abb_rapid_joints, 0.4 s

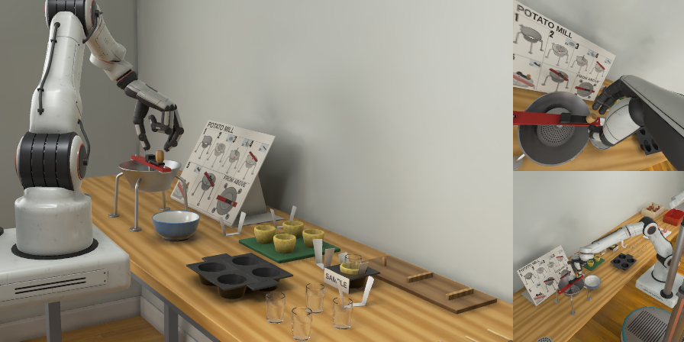R joints -62 28 82 -63 84 74, 476 502 245, 0 0 -100, 92 -39 0, 38, tips 21 37 176, 34 96 178, 9 96 178, -14 57 94, -30 55 85. Torso joints 547. Base. Camera -243 -1365 576, 48 85 -20, 87 -49 2
MoveAbsJ [-61.8,28.4,81.6,-63.3,83.8,74.1], vmax, fine, tool0;
g_MoveTo 38.0;
Set_thumb [21.1,36.8,176.3];
Set_index [33.7,96.2,178.3];
Set_middle [9.1,96.0,178.0];
Set_ring [-14.1,57.3,93.6];
Set_little [-30.0,55.0,84.9];
Set_torso [547.4];
Set_base [0.0,0.0,0.0];

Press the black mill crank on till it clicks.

MoveAbsJ [-61.8,29.6,83.4,-63.1,81.2,77.1], vmax, fine, tool0;
g_MoveTo 37.9;
Set_thumb [20.9,37.5,176.5];
Set_index [34.5,96.8,178.4];
Set_middle [9.1,96.1,178.0];
Set_ring [-14.1,57.4,93.6];
Set_little [-29.5,55.0,85.0];
Set_base [0.0,0.1,0.0];
